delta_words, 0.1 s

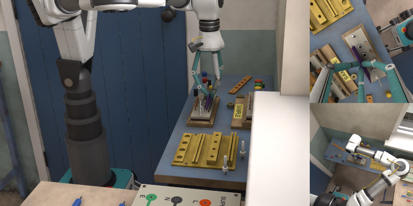R 141 501 1170, 0 100 0, -28 0 96, 4, tips 0 -8 200, 5 3 199, -9 4 200. Base. Camera 569, -3 41 91, 100 7 0

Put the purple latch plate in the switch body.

R right 1 down 1 near 2 tipnear 1 ccw 3 tipright 3 close 4t500506499i492493497m507497497 B500500500
